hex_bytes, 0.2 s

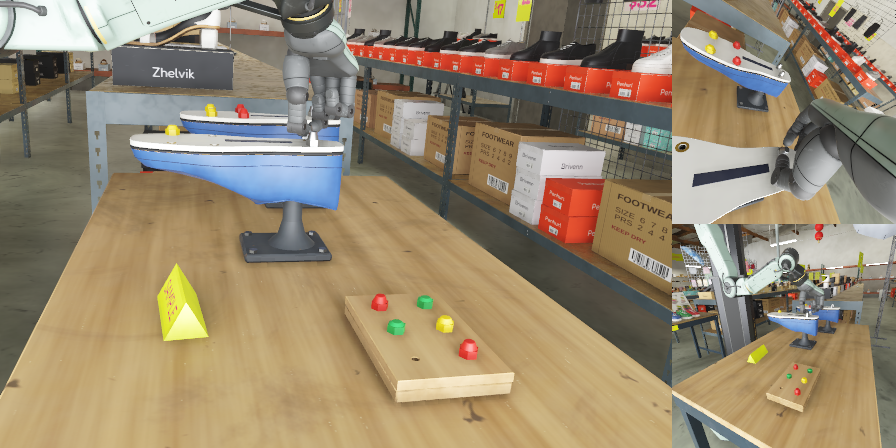R -28 134 861, 0 100 0, 38 0 92, 8, tips 22 37 129, 23 76 131, 8 52 89, -13 48 79. Base. Camera 297, 2 29 96, 100 -6 0

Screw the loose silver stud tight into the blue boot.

7FB801820810802822FCA80082C8008097D0801800800800800800800800800800
